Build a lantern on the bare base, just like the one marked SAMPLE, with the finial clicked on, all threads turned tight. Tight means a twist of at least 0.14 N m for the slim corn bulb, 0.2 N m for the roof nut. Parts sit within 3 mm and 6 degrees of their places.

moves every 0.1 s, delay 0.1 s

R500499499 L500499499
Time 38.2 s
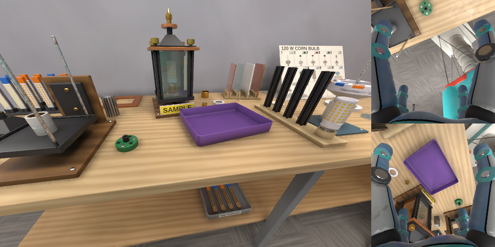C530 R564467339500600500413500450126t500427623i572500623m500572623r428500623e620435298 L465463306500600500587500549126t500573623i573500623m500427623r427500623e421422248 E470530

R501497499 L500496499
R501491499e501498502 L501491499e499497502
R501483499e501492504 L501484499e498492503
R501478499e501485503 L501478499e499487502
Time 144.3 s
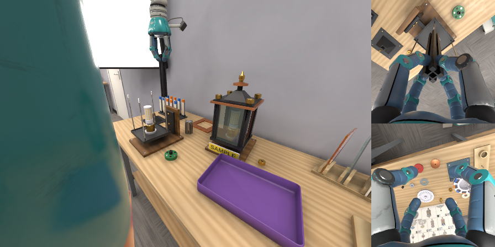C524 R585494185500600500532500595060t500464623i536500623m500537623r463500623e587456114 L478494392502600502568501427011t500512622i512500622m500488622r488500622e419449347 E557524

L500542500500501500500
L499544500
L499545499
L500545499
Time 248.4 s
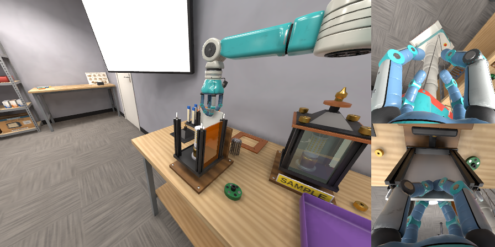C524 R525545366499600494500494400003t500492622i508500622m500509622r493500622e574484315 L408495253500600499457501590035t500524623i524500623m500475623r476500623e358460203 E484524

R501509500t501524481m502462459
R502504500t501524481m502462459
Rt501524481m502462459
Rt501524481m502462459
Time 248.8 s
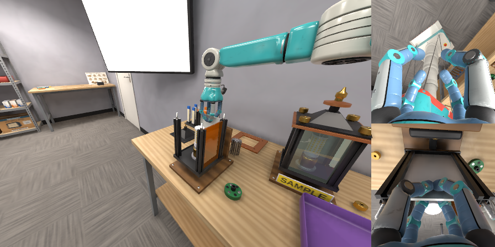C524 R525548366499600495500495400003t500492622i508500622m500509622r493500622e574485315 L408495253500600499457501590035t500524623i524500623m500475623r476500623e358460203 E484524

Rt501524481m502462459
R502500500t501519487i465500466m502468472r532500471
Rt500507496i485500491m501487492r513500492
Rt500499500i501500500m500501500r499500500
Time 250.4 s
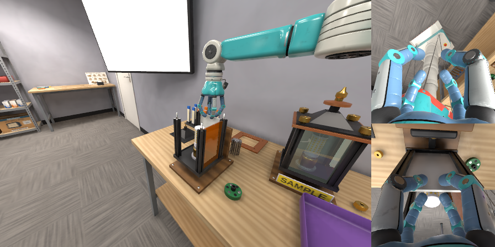C524 R528536365499600495497495400029t500480623i520500623m500522623r479500623e579480315 L408495253500600499457501590035t500524623i524500623m500475623r476500623e358460203 E484524

R539470483500511500500e547482492
R544477480500514499500e550484487
R546481479500515499500
R546483479500514499500
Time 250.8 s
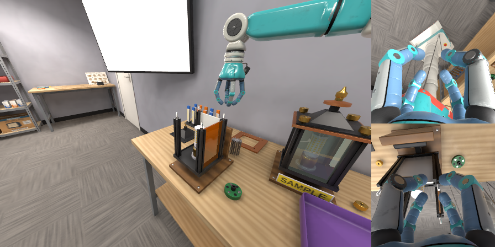C524 R546526357499600496478496403028t500480623i520500623m500521623r479500623e600473310 L408495253500600499457501590035t500524623i524500623m500475623r476500623e358460203 E484524

R547483479500514499500
R546483480500514499500
R546483479500515500500
R547482479500515500500
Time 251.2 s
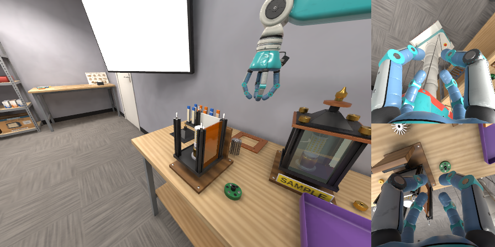C524 R567519348499600497456497410028t500480623i520500623m500521623r479500623e619467298 L408495253500600499457501590035t500524623i524500623m500475623r476500623e358460203 E484524

R547483479500514499500
R546483480500514499500
R545483480500514499500
R546483479500514500500
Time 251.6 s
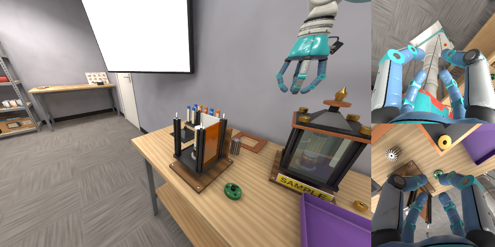C524 R587511339500600498438498422028t500480623i520500623m500521623r479500623e632460283 L408495253500600499457501590035t500524623i524500623m500475623r476500623e358460203 E484524

R547484479500514500500
R547486479501515499500
R547494480501515499500
R546503480500514500500
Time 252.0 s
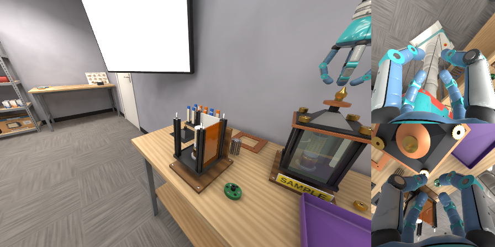C524 R606507331500600499423499436028t500480623i520500623m500521623r479500623e639451264 L408495253500600499457501590035t500524623i524500623m500475623r476500623e358460203 E484524

R546512480500513500500
R546518480500513500500
R544520481500513500500
R543520482501514499500
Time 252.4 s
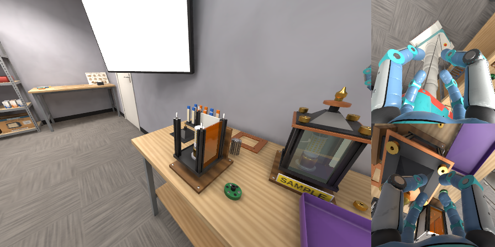C524 R626513322499600499412499453028t500480623i520500623m500521623r479500623e641444252 L408495253500600499457501590035t500524623i524500623m500475623r476500623e358460203 E484524

R544521482501514499500
R544522481500513500500
R544522481500513500500e501500492
R543521481500514500500
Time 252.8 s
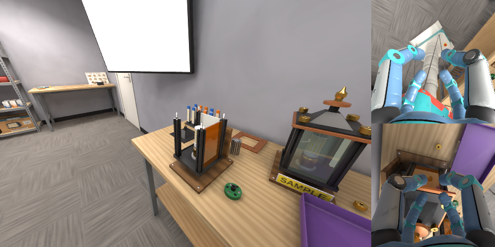C524 R646523314499600500404499473028t500480623i520500623m500521623r479500623e640442246 L408495253500600499457501590035t500524623i524500623m500475623r476500623e358460203 E484524

R543521482500514500500
R544522481500513500500
R544522481500513500500
R544522481500513500500
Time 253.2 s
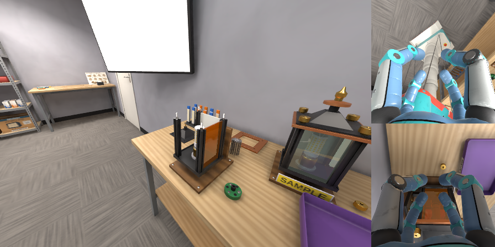C524 R668534304499600500400499496028t500480623i520500623m500521623r479500623e641444247 L408495253500600499457501590035t500524623i524500623m500475623r476500623e358460203 E484524

R543522482500513499500
R543521482500514499500
R543521481500514500500
R542521482500513500500
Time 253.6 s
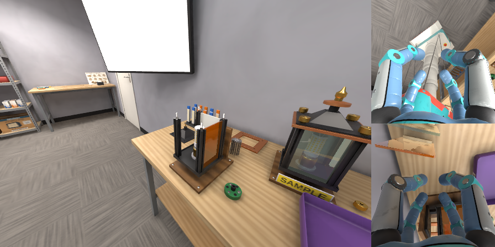C524 R687544296499600500402499517028t500480623i520500623m500521623r479500623e643451254 L408495253500600499457501590035t500524623i524500623m500475623r476500623e358460203 E484524

R534519486501510500500
R524514490501507500500
R513507494500504499500
hold
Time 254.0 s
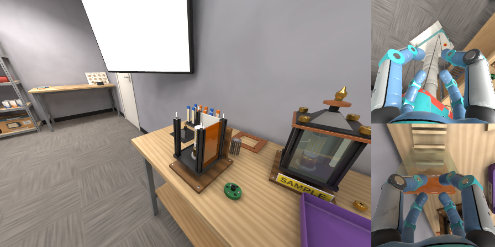C524 R698551291500600500404500528028t500480623i520500623m500521623r479500623e644460260 L408495253500600499457501590035t500524623i524500623m500475623r476500623e358460203 E484524

R500499500
hold
R500500500
R503504501500497500500
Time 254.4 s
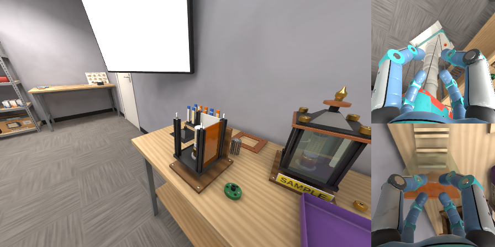C524 R698551291500600500404500529028t500480623i520500623m500521623r479500623e644460260 L408495253500600499457501590035t500524623i524500623m500475623r476500623e358460203 E484524

R505509502500495500500t500504500i496500500m500496500r503500500
R504513501t500505500i495500500m500495500r504500500
R502515500t500505500i495500500m500495500r504500500
R501514500t500505500i495500500m500494500r504500500
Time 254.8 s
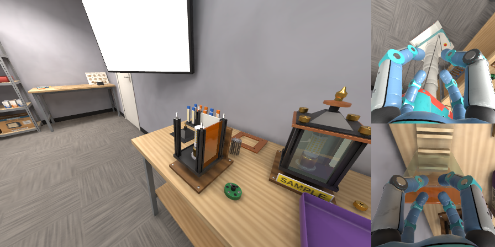C524 R700557291500600500403500524020t500484623i516500623m500517623r482500623e644467262 L408495253500600499457501590035t500524623i524500623m500475623r476500623e358460203 E484524

R501512500t500505500i495500500m500494500r504500500
R500507500t500505500i495500500m500494500r504500500
Rt500505500i494500500m500494500r505500500
Rt500505500i494500500m500494500
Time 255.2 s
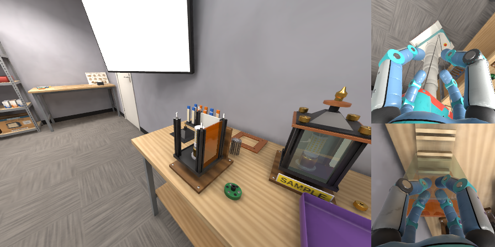C524 R700560292500600500403500524009t500489624i511500624m500512624r487500623e644470262 L408495253500600499457501590035t500524623i524500623m500475623r476500623e358460203 E484524

Rt500500499i494500499m500499499r505500500
Ri499500499r505500500
Rt500508496i490500495m500488494r508500496
Rt500521488i473500480m500470480r525500482
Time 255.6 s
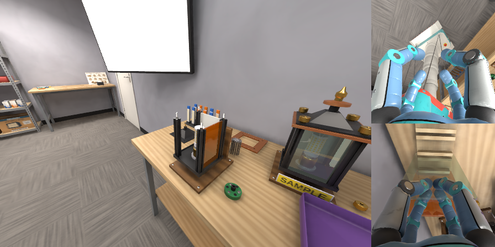C524 R700560292500600500403500524008t500490623i509500624m500511624r490500624e644470262 L408495253500600499457501590035t500524623i524500623m500475623r476500623e358460203 E484524

R500498500t500530477i461500462m500459463r536500465
R500493500t500532472i459500455m500458455r538500459
R500487500t500531473m500459456r537500460
R500482500r537500461
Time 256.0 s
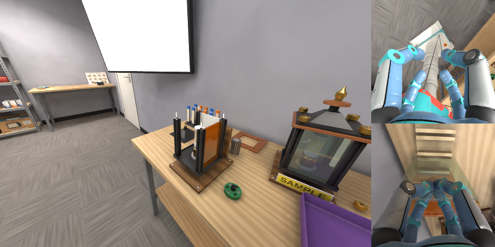C524 R700558292500600500403500524002t500493622i507500623m500508623r492500622e644468261 L408495253500600499457501590035t500524623i524500623m500475623r476500623e358460203 E484524

R500479499t500530474
R500479499
R500481500
R500488500
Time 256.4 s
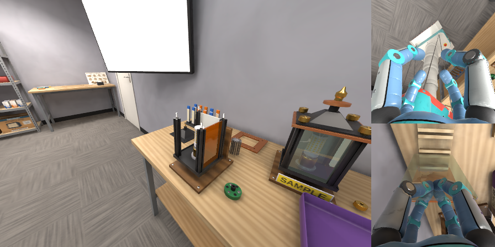C524 R700551292500600500403500524002t500493622i507500623m500508623r492500622e644462260 L408495253500600499457501590035t500524623i524500623m500475623r476500623e358460203 E484524

hold
hold
hold
R500498499
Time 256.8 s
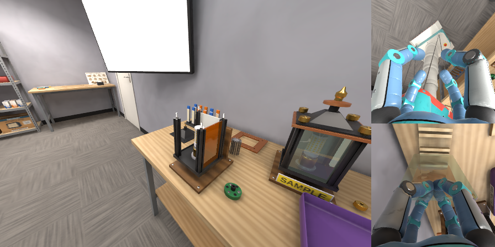C524 R700549292500600500403500524002t500493622i507500623m500508623r492500622e644462259 L408495253500600499457501590035t500524623i524500623m500475623r476500623e358460203 E484524

R499490500
R497475502
R494461504500501500500
R492451506500502500500
